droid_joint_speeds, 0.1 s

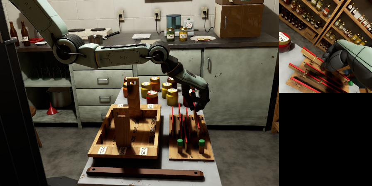R joints -14 27 67 5 -55 -7, 745 199 84, 4 2 -100, 94 34 5, 0, tips 20 48 148, 31 65 150, 9 65 150, -13 49 74. Torso joints 749. Base. Camera 952 -715 531, -40 83 -38, 91 42 -5

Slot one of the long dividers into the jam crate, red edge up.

[0.00, 0.00, 0.16, -0.01, -0.16, 0.02, 1.00, 0.000, 0.000, 0.000, 0.000, 0.000, 0.000, 0.000, 0.000, 0.000, 0.000, 0.011, -0.018, 0.000, 0.000, 0.000, 0.00]
